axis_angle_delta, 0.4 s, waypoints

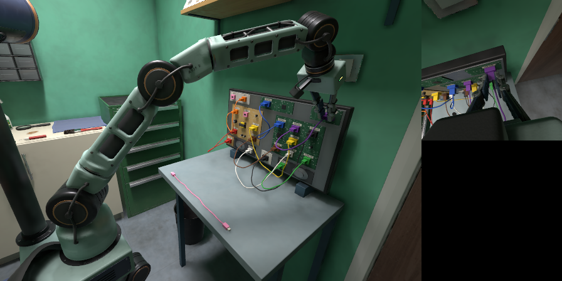R 667 -339 349, 66 -4 -75, -11 -99 -4, 17. Base. Camera -14 -516 488, 65 67 -37, 72 -69 2

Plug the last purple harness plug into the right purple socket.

position: -0.2 0.1 0.0; rotation: 0.25 -0.76 -0.60 0.1; gripper: 0.0
